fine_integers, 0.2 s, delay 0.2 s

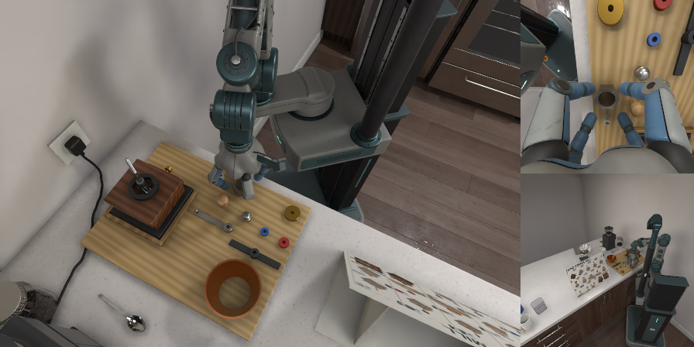R 320 248 972, 0 0 -100, 100 7 0, 62, tips 0 -40 157, 40 0 158, 0 40 157, -41 0 157. Base. Camera 377 648 1699, -13 -49 -87, -97 24 1
32030,24839,97196,-21384,-22968,-18,6164,0,-4030,15725,4045,0,15767,0,4034,15743,-4069,0,15730,0,0,0

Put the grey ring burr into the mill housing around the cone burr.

31983,24743,96932,-21398,-22991,28,6168,0,-4034,15722,4052,0,15762,0,4044,15737,-4071,0,15723,-14,1,1
